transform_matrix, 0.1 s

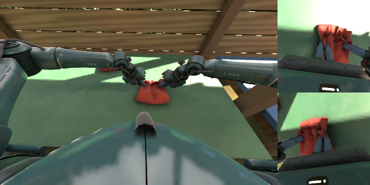R 479 -112 38, 27 42 -87, 9 -91 -42, 6. L 483 4 38, 22 -44 -87, -14 -90 42, 6. Base. Head 3 52. Camera 105 4 437, 62 3 -78, 5 -100 0
right matrix: 0.960 0.089 0.267 0.479 -0.035 -0.905 0.424 -0.112 0.279 -0.416 -0.865 0.038; gripper: 0.006
left matrix: 0.964 -0.145 0.224 0.483 -0.032 -0.896 -0.444 0.004 0.265 0.421 -0.868 0.038; gripper: 0.006
base: 0.000 0.000 0.000
head: 0.050 0.901

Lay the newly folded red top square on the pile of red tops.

right matrix: 0.949 0.111 0.294 0.478 -0.027 -0.903 0.428 -0.113 0.313 -0.414 -0.855 0.043; gripper: 0.007
left matrix: 0.954 -0.159 0.254 0.483 -0.032 -0.896 -0.442 0.004 0.298 0.414 -0.860 0.044; gripper: 0.007
